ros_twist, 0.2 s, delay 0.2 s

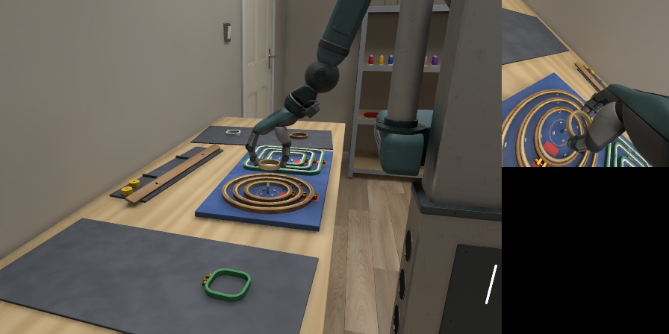R 52 447 100, 0 1 -100, 2 100 1, 49, tips 15 12 124, 21 76 125, 4 76 125. Base. Camera -806 283 400, 91 22 -34, 23 -97 0

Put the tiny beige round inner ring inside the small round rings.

twist: {linear: {x: -0.004, y: 0.002, z: -0.031}, angular: {x: 0.00, y: 0.00, z: 0.00}}
gripper: {position: 0.034}
thumb: {thumb_x: 0.000, thumb_y: 0.000, thumb_z: 0.000}
index: {index_x: 0.000, index_y: 0.000, index_z: 0.000}
middle: {middle_x: 0.000, middle_y: 0.000, middle_z: 0.000}
cmd_vel: {linear: {x: 0.000, y: 0.000}, angular: {z: 0.00}}
